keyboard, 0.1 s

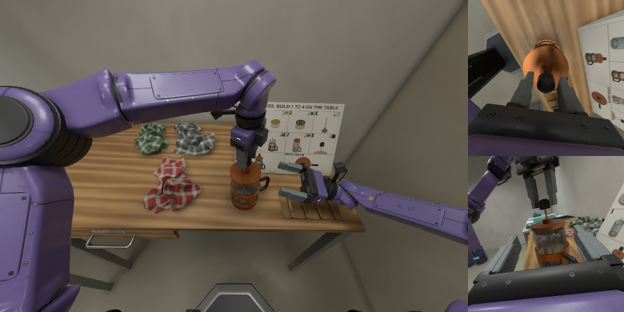R 153 394 296, -97 -18 17, 18 0 98, 94. L 37 332 319, 0 100 0, 57 0 82, 43. Base. Head 0 45. Camera 1403, 0 71 71, 100 0 0

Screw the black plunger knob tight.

L> q11
